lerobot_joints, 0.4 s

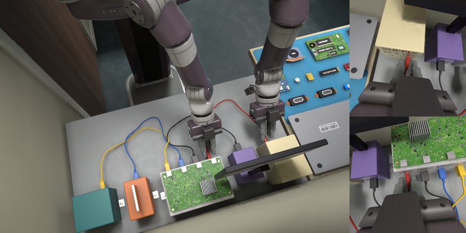R joints -37 66 33 56 71 -24 -40, 560 83 64, 64 0 -77, 2 -100 1, 21. L joints 16 54 44 70 -23 -30 6, 560 287 63, 65 -2 -76, -4 -100 0, 21. Torso joints 855. Base. Camera 684 -57 813, -34 8 -94, 27 96 -1
{"right_j1.pos": -37.2, "right_j2.pos": 65.8, "right_j3.pos": 32.9, "right_j4.pos": 55.7, "right_j5.pos": 70.9, "right_j6.pos": -24.0, "right_j7.pos": -40.0, "right_grip.pos": 22, "left_j1.pos": 16.1, "left_j2.pos": 54.3, "left_j3.pos": 44.1, "left_j4.pos": 70.4, "left_j5.pos": -23.5, "left_j6.pos": -30.1, "left_j7.pos": 6.4, "left_grip.pos": 23, "t1.pos": 855.4, "forward.pos": 0.0, "left.pos": 0.0, "turn_left.pos": 0.0}

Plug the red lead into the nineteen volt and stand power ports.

{"right_j1.pos": -40.0, "right_j2.pos": 47.7, "right_j3.pos": 44.5, "right_j4.pos": 67.1, "right_j5.pos": 64.6, "right_j6.pos": -27.0, "right_j7.pos": -30.2, "right_grip.pos": 22, "left_j1.pos": 20.2, "left_j2.pos": 40.3, "left_j3.pos": 49.3, "left_j4.pos": 83.7, "left_j5.pos": -25.5, "left_j6.pos": -34.3, "left_j7.pos": 4.0, "left_grip.pos": 23, "t1.pos": 855.4, "forward.pos": 0.2, "left.pos": 0.0, "turn_left.pos": 0.0}
